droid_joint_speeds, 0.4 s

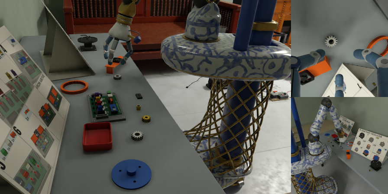R joints -11 24 5 138 -14 1 8, 424 103 81, 27 10 -96, 89 34 29, 64, tips 0 -40 146, 34 20 146, -35 20 146. Torso joints 504. Base. Camera 290 1082 427, 0 -89 -46, -100 -1 3

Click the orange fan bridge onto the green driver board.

[1.09, 0.19, 0.63, -0.41, -0.28, 0.91, -1.03, 0.55, 0.000, 0.000, 0.000, 0.000, 0.000, 0.000, 0.000, 0.000, 0.000, 0.000, 0.000, 0.000, 0.000]
